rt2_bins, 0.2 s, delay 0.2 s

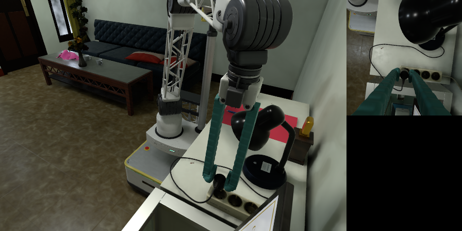R 663 536 110, 0 0 -100, -1 100 0, 34. Camera 1080 610 581, -73 -41 -55, -50 86 2

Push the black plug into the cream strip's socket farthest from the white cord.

0 128 129 117 128 128 128 231
